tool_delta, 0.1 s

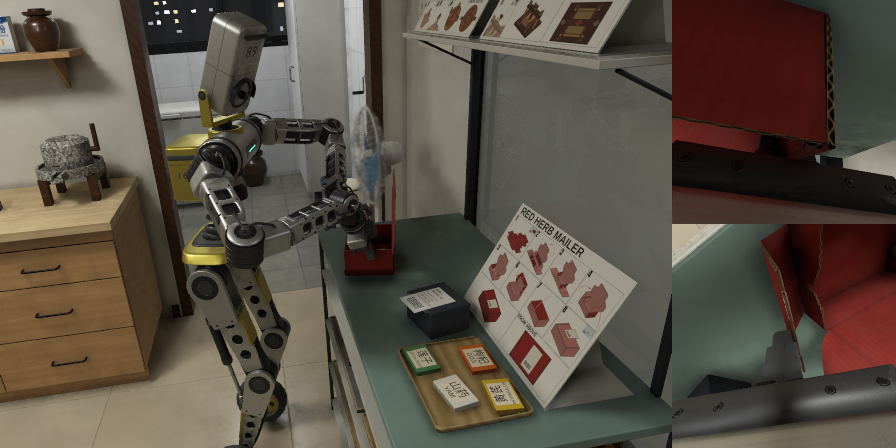R 61 644 1289, 33 88 34, 9 -38 92, 0. L 96 726 1586, 60 80 -4, 7 -1 100, 9. Base. Camera 754, -2 39 92, 100 6 0

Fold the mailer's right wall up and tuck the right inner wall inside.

R496527502495491501517 L500499502500498501491 B500500500
